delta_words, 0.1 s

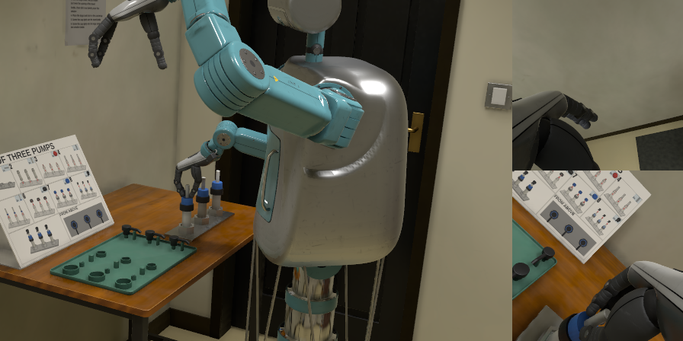R -163 627 2024, -1 100 1, -92 -2 39, 12, tips 15 33 124, 21 60 124, 4 60 124. L -220 156 1292, 0 100 0, 99 0 11, 96, tips 15 12 123, 21 -106 124, 4 -106 125. Base. Camera 761, 2 26 97, 100 -7 0

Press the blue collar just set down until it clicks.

R right 2 up 10 near 1 tipright 1 open 4t501497500i500505500m500506501 L left 1 away 2 tipaway 0 B500500500
